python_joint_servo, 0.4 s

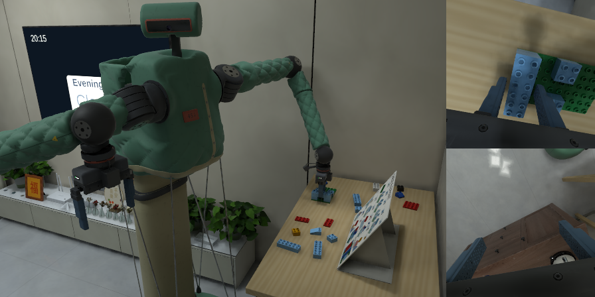R joints -57 76 75 129 95 -108 27, 440 -594 538, 0 0 -100, 0 100 0, 110. L joints 57 94 -110 114 63 -42 46, 352 645 45, 0 1 -100, -24 97 0, 42. Torso joints 848. Base. Camera 1145 -990 970, -62 70 -35, 76 65 -4
right.servo_j([-0.991, 1.332, 1.309, 2.249, 1.660, -1.887, 0.472])
right.gripper.move(0.110)
left.servo_j([0.987, 1.641, -1.923, 1.998, 1.095, -0.725, 0.806])
left.gripper.move(0.042)
torso.move(0.848)
base.move(0.000, 0.000, 0.000)

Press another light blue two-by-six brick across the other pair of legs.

right.servo_j([-0.992, 1.334, 1.307, 2.248, 1.660, -1.886, 0.473])
left.servo_j([1.003, 1.686, -1.819, 2.003, 1.215, -0.816, 0.349])
left.gripper.move(0.048)
